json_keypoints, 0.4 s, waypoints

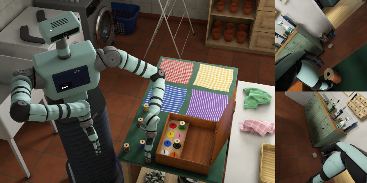R 404 5 270, 0 0 -100, 100 0 0, 81, tips 13 -10 103, 18 89 104, 3 90 105. L 431 275 64, -1 0 -100, -86 50 1, 44, tips 13 -11 105, 18 -67 105, 3 -68 105. Base. Camera 1386 -110 1550, -68 25 -69, 39 92 -5
{"right": {"points": [404.3, 4.9, 390.2, 353.8, 4.5, 270.3, 454.4, 4.7, 270.1], "thumb": [12.6, -10.4, 103.3], "index": [17.8, 89.0, 104.3], "middle": [3.4, 89.6, 105.3]}, "left": {"points": [432.1, 274.4, 184.0, 403.8, 290.8, 64.2, 458.9, 258.7, 63.8], "thumb": [13.0, -11.1, 104.8], "index": [17.9, -67.3, 105.1], "middle": [3.1, -67.8, 105.2]}, "base": [0.0, 0.0, 0.000]}

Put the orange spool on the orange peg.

{"right": {"points": [404.3, 4.6, 390.1, 353.9, 4.4, 270.2, 454.5, 4.5, 270.1]}, "left": {"points": [431.3, 274.8, 158.5, 402.9, 291.2, 38.7, 458.2, 258.8, 38.3], "thumb": [12.2, -11.2, 104.8], "index": [17.8, -67.2, 106.0], "middle": [3.1, -67.9, 105.2]}}
